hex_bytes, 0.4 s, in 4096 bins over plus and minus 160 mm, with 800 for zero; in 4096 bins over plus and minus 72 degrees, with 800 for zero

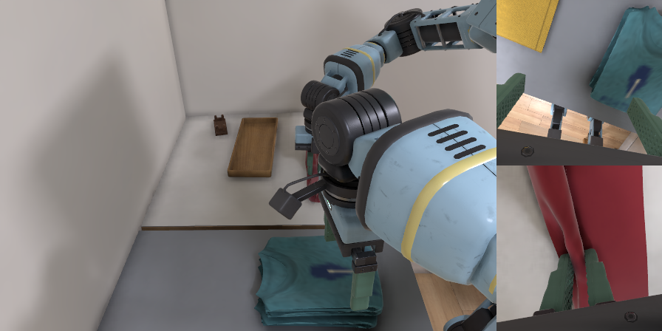R 129 638 911, -5 100 0, 100 5 -8, 15. L 96 427 386, 0 100 0, -11 0 99, 110. Base. Camera 656, -4 56 83, 100 8 0

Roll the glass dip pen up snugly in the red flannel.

7FB7FC7F97C37FD800BD7800800800800800800000800800800
